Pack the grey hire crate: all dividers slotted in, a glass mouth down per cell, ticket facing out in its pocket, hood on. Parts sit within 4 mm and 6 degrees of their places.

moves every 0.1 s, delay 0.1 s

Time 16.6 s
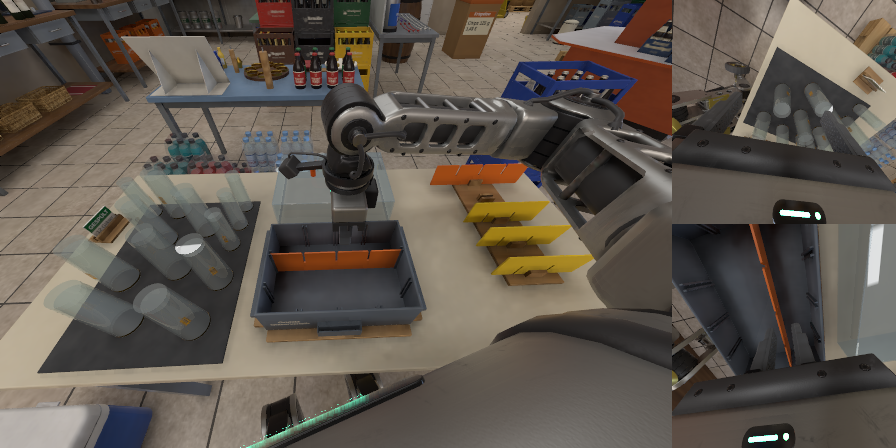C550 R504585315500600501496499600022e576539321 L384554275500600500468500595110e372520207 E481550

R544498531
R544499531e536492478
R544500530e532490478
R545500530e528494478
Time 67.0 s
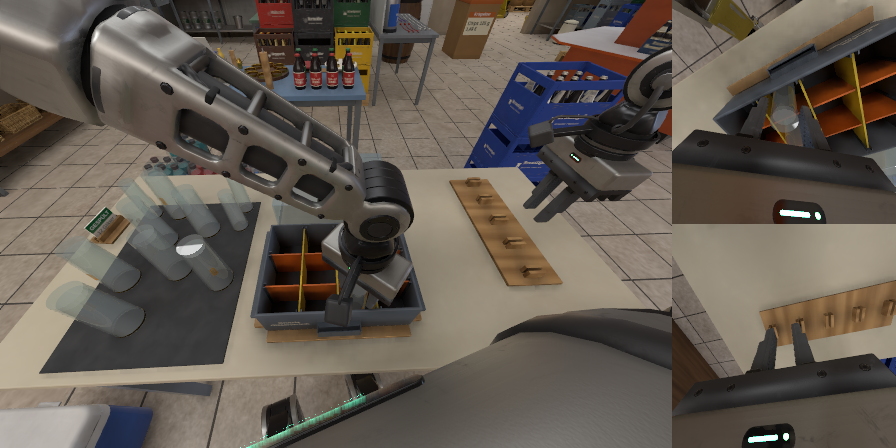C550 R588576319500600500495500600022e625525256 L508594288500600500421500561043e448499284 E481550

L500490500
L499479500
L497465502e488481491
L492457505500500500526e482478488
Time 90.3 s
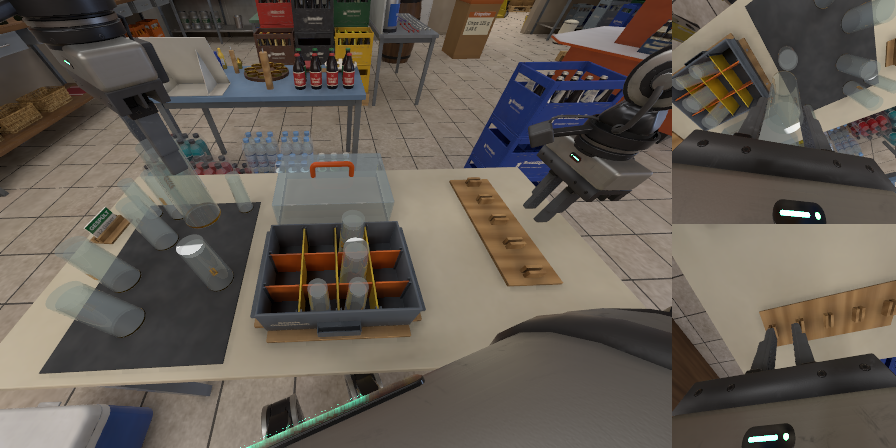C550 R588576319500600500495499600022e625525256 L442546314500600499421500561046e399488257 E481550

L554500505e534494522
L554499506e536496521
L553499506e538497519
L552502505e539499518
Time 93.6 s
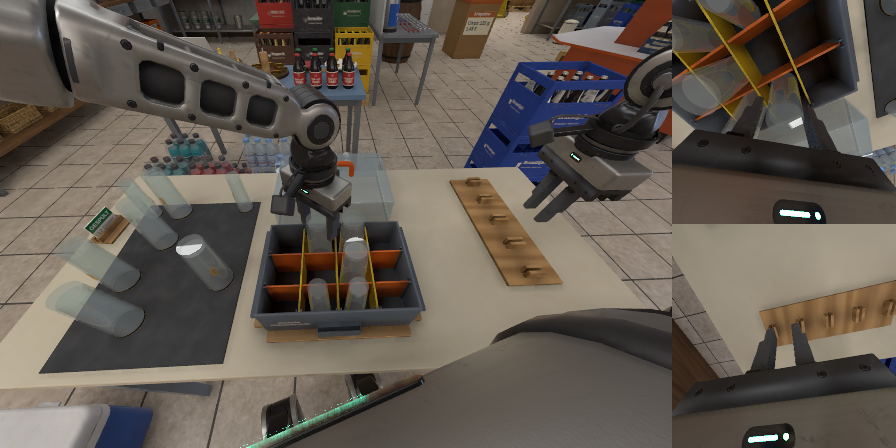C550 R588576319500600501495499600022e625525256 L490588319500600500421500561056e435503284 E481550

L500486500
L497474499
L493461497e491479489
L483462493499500500513e482477485
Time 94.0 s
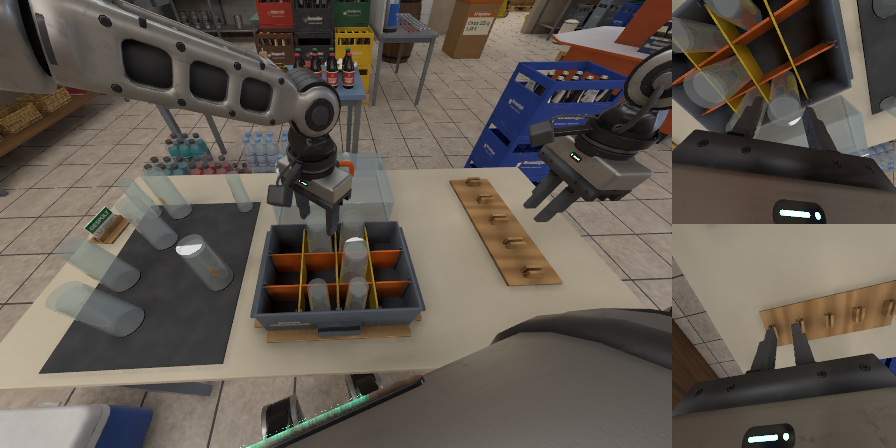C550 R588576319500600500495499600022e625525256 L490582319500600500421500561056e434500283 E481550

L468475487e469482482
L457489483e460488479
L453496482500500500500e458492477
L452499482e459495476
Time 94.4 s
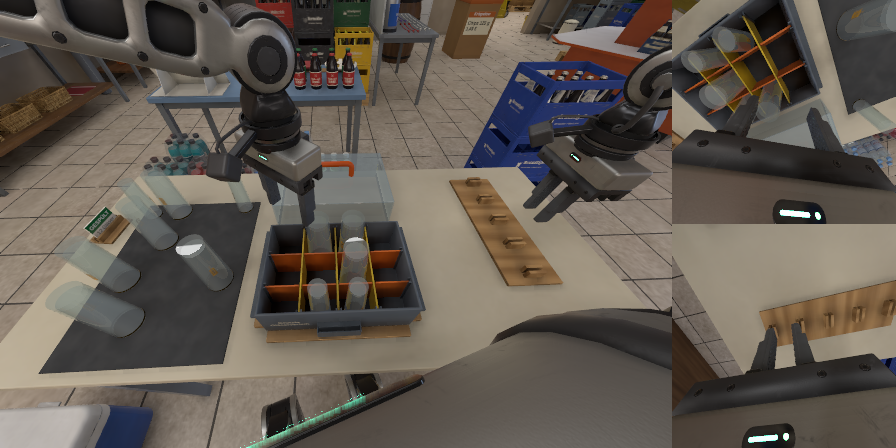C550 R588576319500600500495500600022e625525256 L480571315500600500421500561069e421492275 E481550

L452501481e460497474
L452501481e462500471
L452501481e463502468
L452500481e465504466
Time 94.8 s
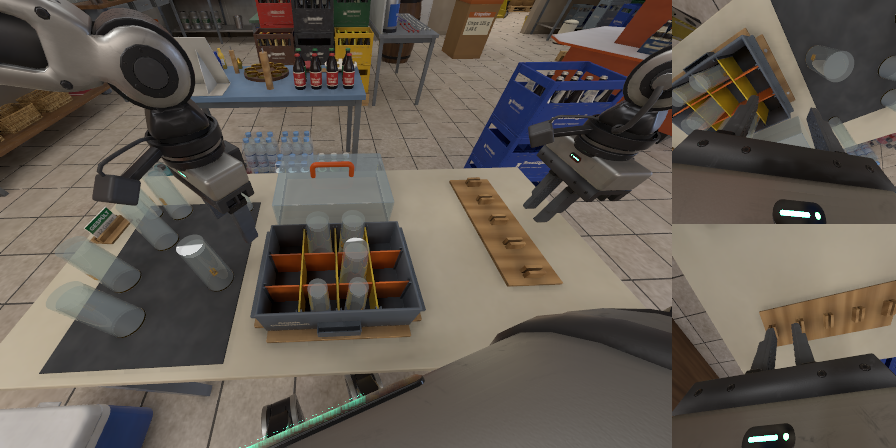C550 R588576319500600500495500600022e625525256 L456570306500600500421500561069e403490263 E481550

L453500481e467506464
L453500481e468511463
L453500481e466521461
L452500481e469525460
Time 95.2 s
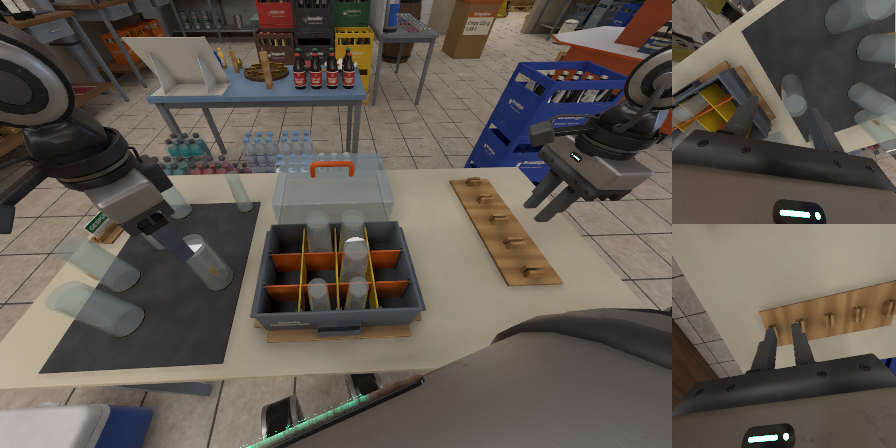C550 R588576319500600501495499600022e625525256 L435570297500600500421500561069e388494247 E481550

L452501481e473529459
L453500482
L453500482
L459504484e488526466
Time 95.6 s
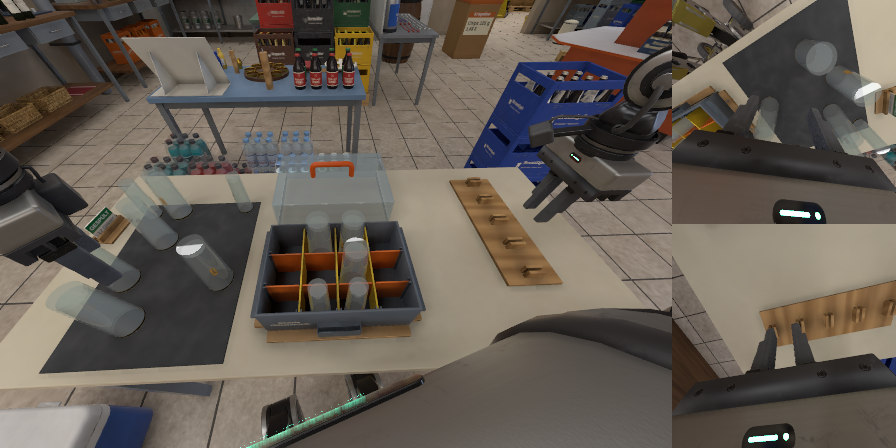C550 R588576319500600500495500600022e625525256 L414571289501600500421500561069e376506228 E481550

L468511488e492524476
L479515493
L490514497
L497510499
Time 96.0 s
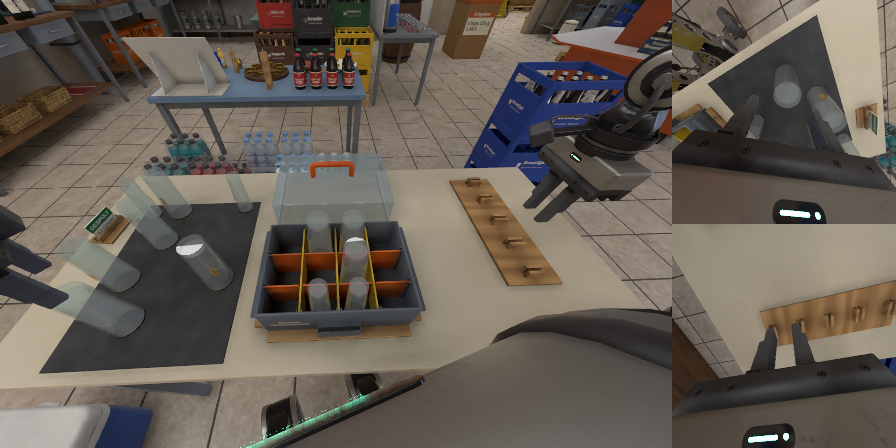C550 R588576319500600501496499600022e625525256 L400575283500600500421500561069e372515217 E481550

L499505499
L500502500
hold
hold
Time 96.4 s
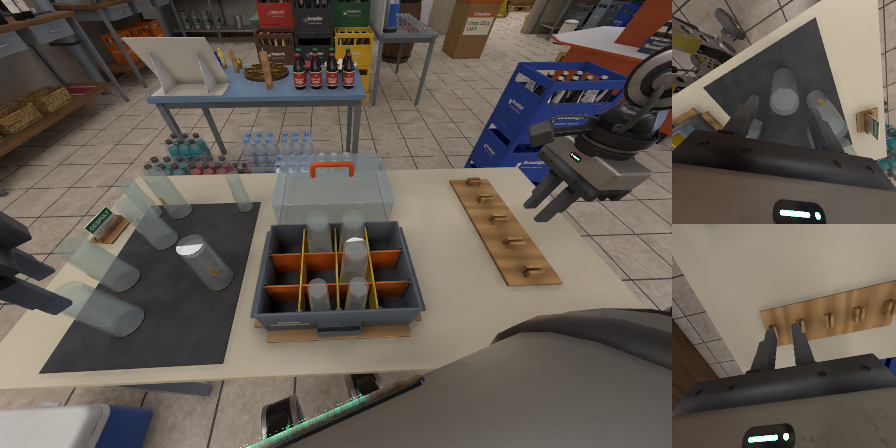C550 R588576319500600501495499600022e625525256 L399577283500600500421500561069e372516216 E481550

hold
L500507500
L500515500
L500520500
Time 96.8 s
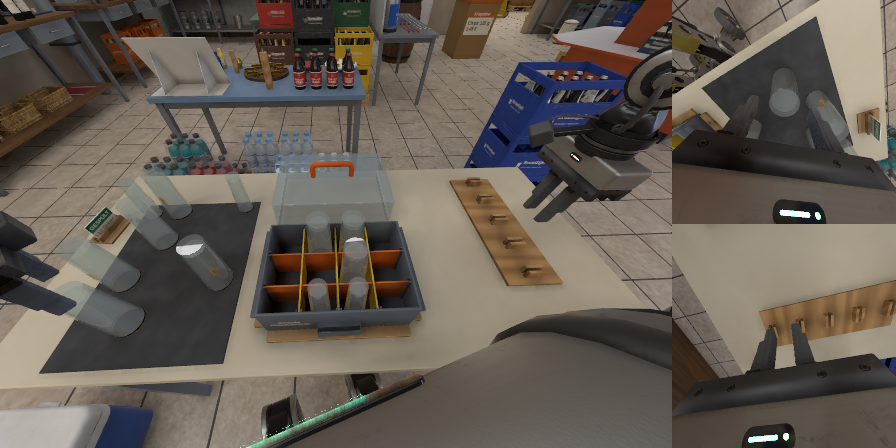C550 R588576319500600501495499600022e625525256 L399579283500600500421500561069e372517216 E481550

L500522500
L500518500e498509500
L499511500
hold
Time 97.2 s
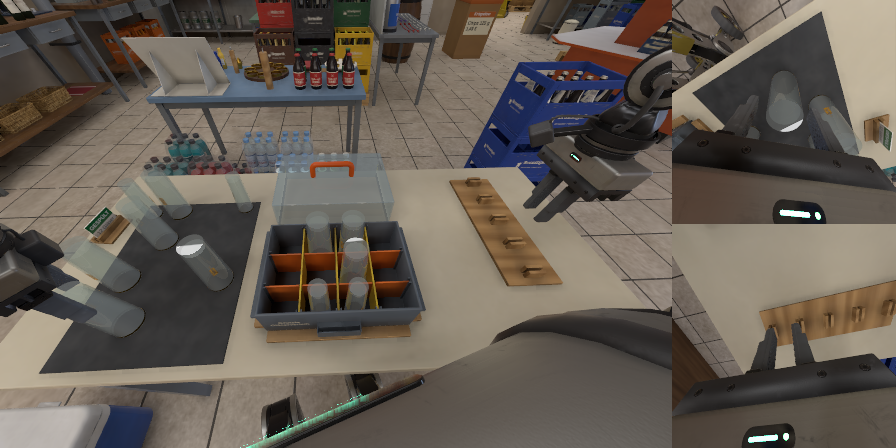C550 R588576319500600501495499600022e625525256 L399587283500600500421500561069e371520217 E481550

L500501500
L500500500500500500466
L500500500
hold
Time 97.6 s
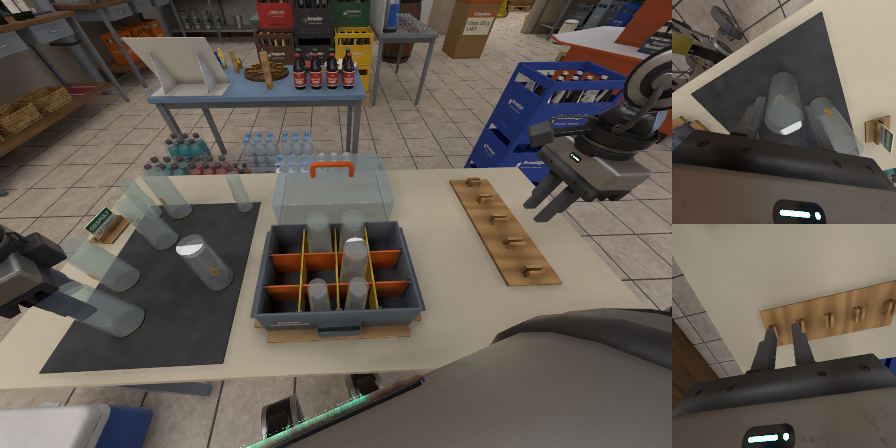C550 R588576319500600501495499600022e625525256 L398589283500600500421500561051e371520217 E481550

hold
L500498500
L501489500
L503478501
L514467503
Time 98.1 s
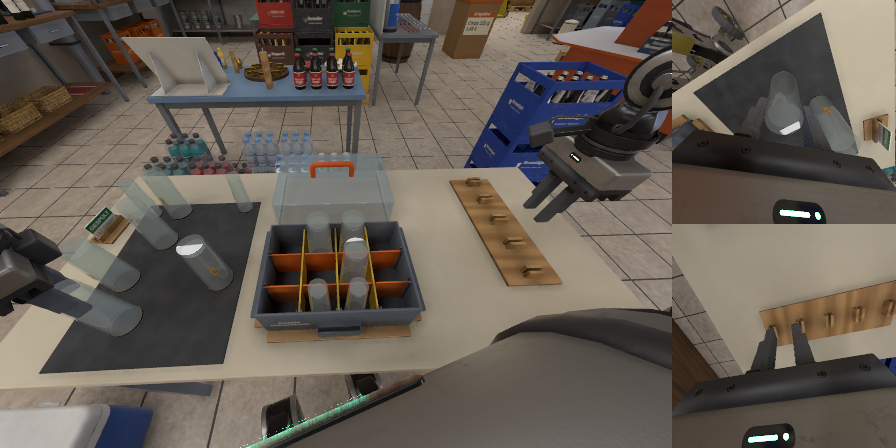C550 R588576319500600500495500600022e625525256 L399587283500600500421500561045e371520217 E481550

L525459506
L533458507500500500500e506476519
L537460508e508474522
L537461508e511473524
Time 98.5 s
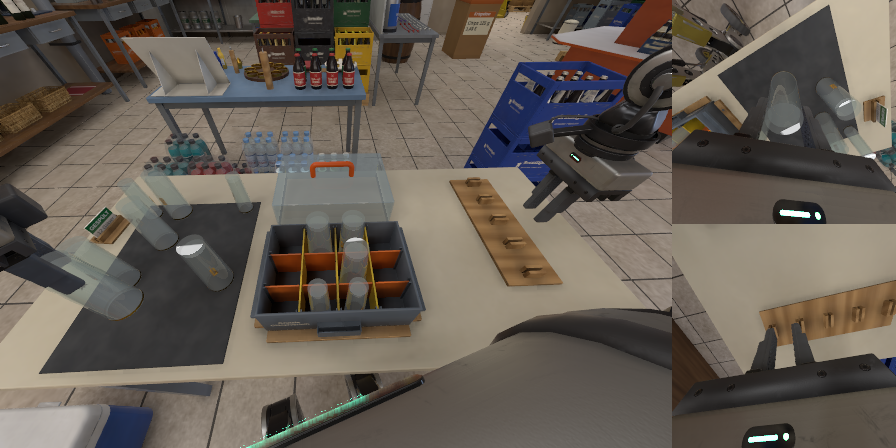C550 R588576319500600501495499600022e625525256 L410568285500600500421500561045e373513222 E481550

L538462508e514473526
L540465509e517472527
L543469509e520473528
L547478510e523475530
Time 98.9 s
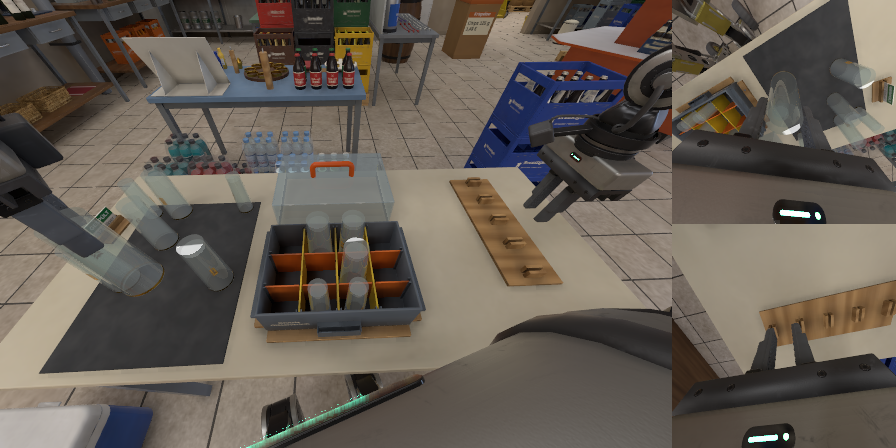C550 R588576319500600501495499600022e625525256 L428552289500600500421500561045e379501234 E481550

L550487511e527477533
L552494511e530481535
L553498511e533484535
L553500511e537486534
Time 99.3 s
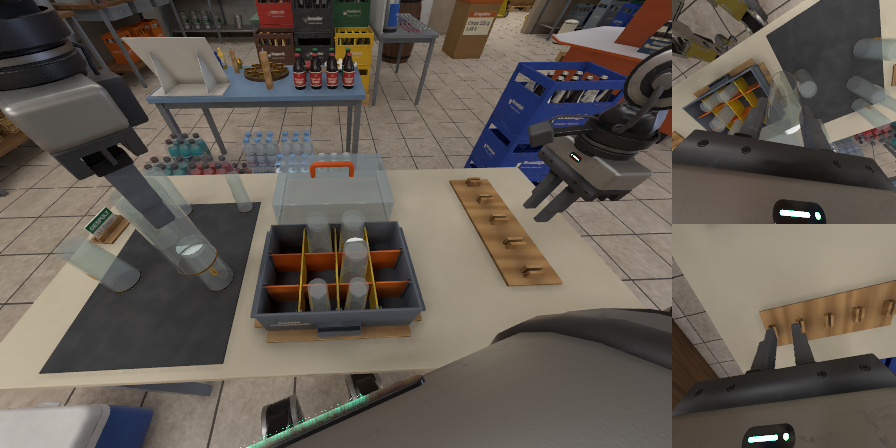C550 R588576319500600501495499600022e625525256 L450547294500600500421500561045e391491248 E481550

L553500512e540488531
L553500512e542491529
L553501512e543494527
L551508511e543499525
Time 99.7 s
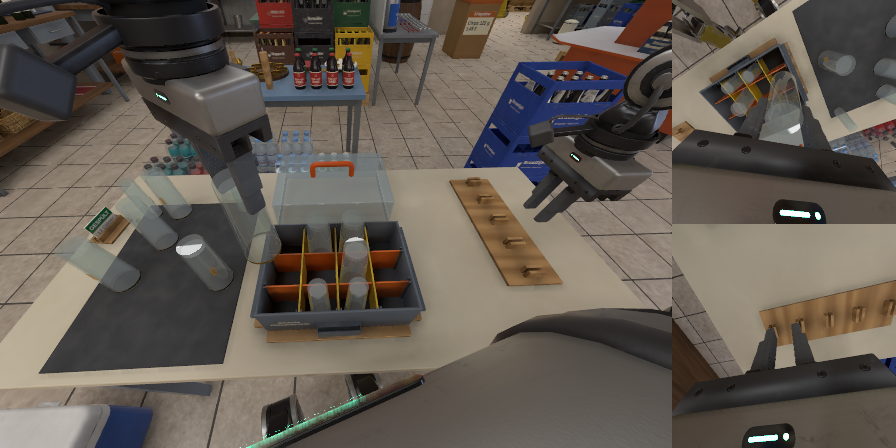C550 R588576319500600500495500600022e625525256 L471547298500600499421500561045e409485263 E481550

L545516510e539504523
L530526507e526509518
L513532504e513511513
L503528502
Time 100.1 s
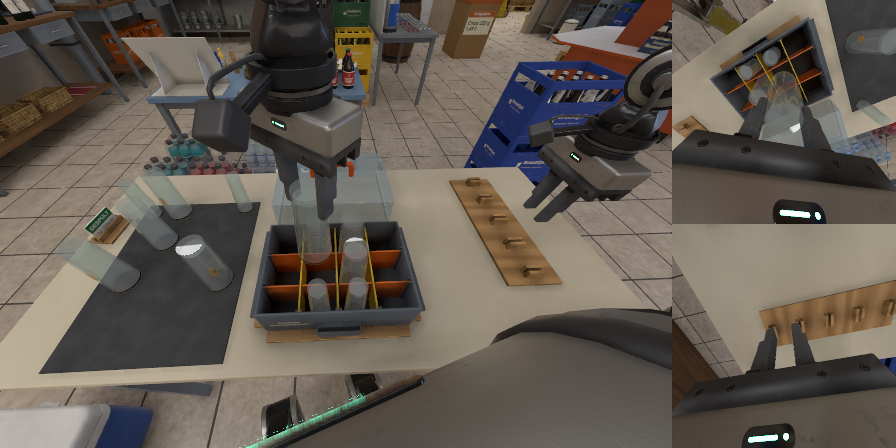C550 R588576319500600501495499600022e624525256 L490554302500600499421500561045e425486273 E481550

L500518501
L499509500
L500504500
hold
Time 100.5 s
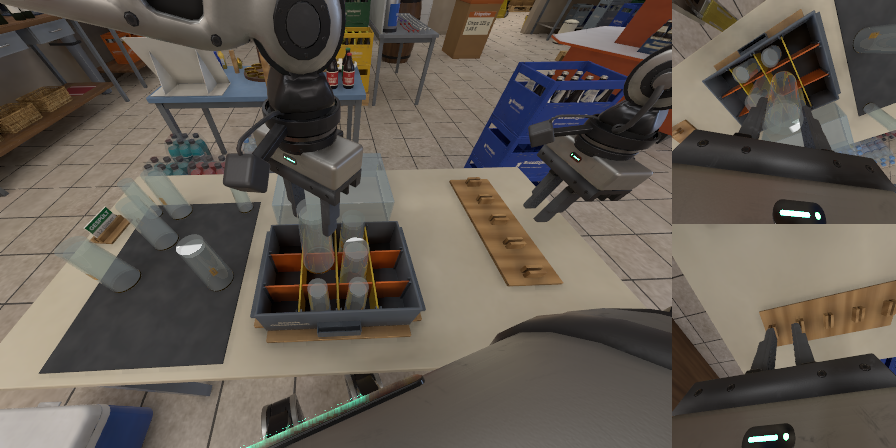C550 R588576319500600501495499600022e625525256 L491563302500600500421500561045e426490275 E481550

hold
hold
L499508499
L499516499501500500500
L500522499
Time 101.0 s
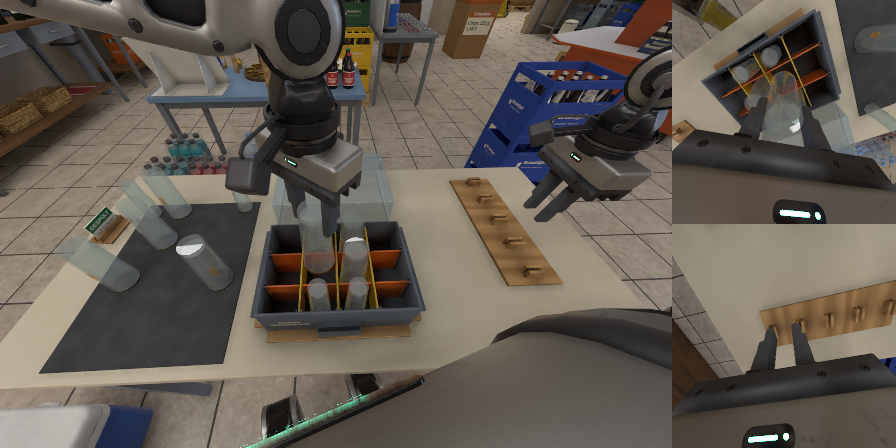C550 R588576319500600501495499600022e625525256 L491565302500600500421500561045e426490276 E481550

L500525500
L500531500e505511508
L500534500e507512508
L500530500e506512508
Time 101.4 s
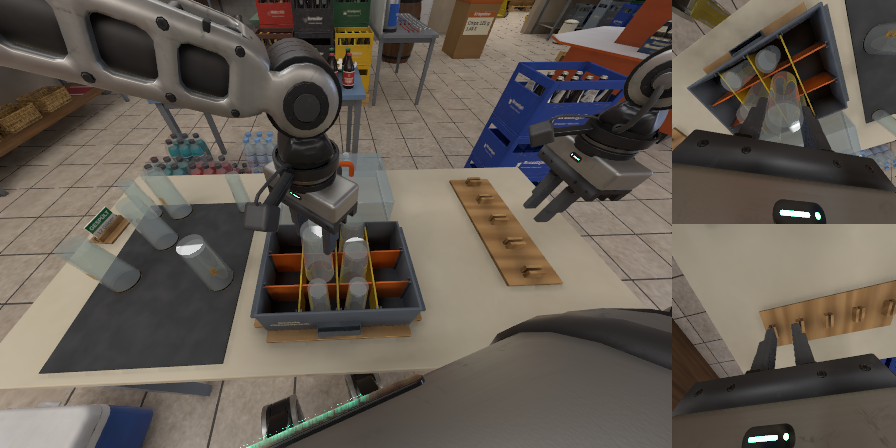C550 R588576319500600501495499600022e625525256 L491574302500600501421500561045e428495279 E481550

L500523500e504511506
L500516500e503508504
L500510500e502505503
Le500501501
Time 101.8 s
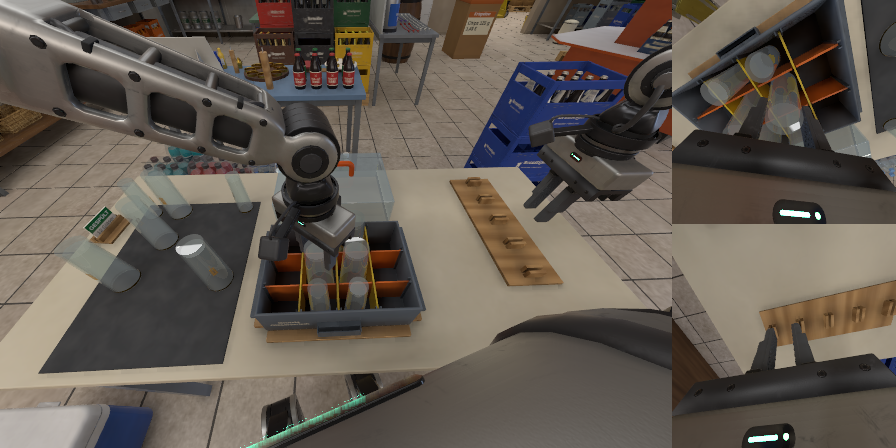C550 R588576319500600500495500600022e625525256 L491587302500600501421500561045e430499282 E481550

hold
hold
hold
L500502500500500500510
hold
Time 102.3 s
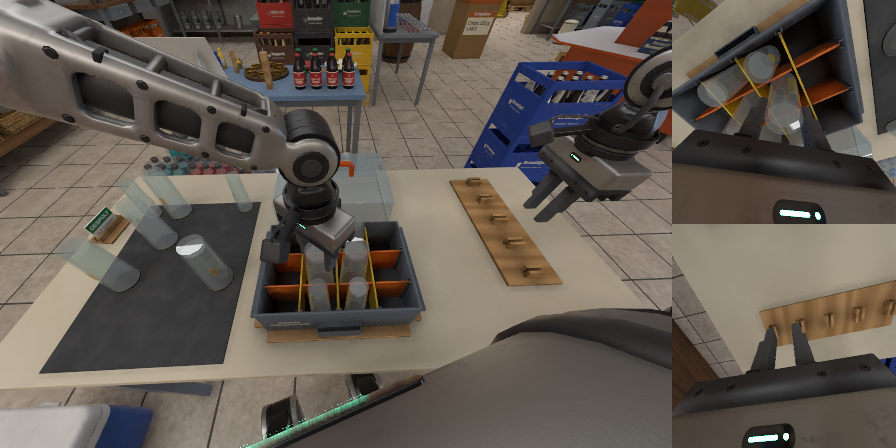C550 R588576319500600501495499600022e625525256 L491588302500600501421500561045e430500282 E481550

hold
hold
L500494500
L500484500
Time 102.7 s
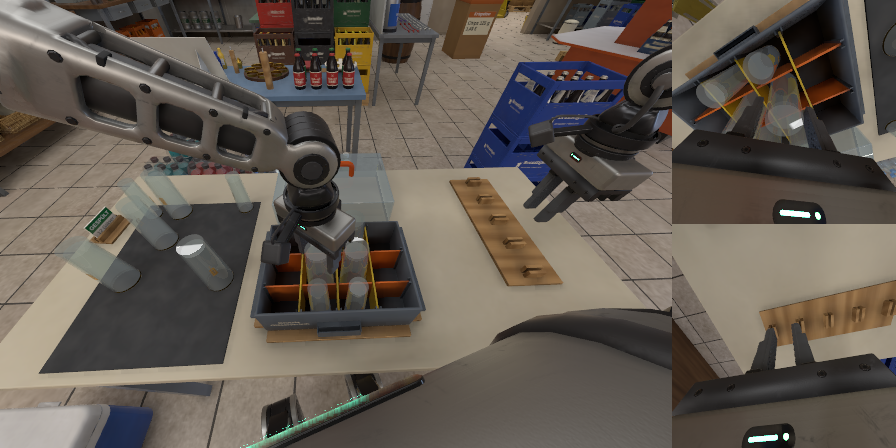C550 R588576319500600501495499600022e625525256 L491589302500600501421500561055e430500282 E481550

L499470500
L496457500e490480487
L485456504e483481484
L470467509e473489484
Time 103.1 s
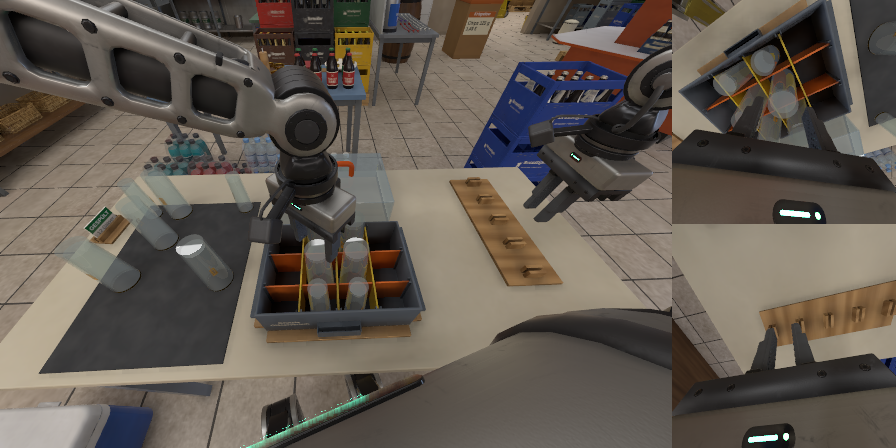C550 R588576319500600500495499600022e625525256 L490576302500600501421500561055e427495279 E481550

L457481513499500500513e466497484
L450493515e464503485
L448499515e465507485
L448501515e468508484
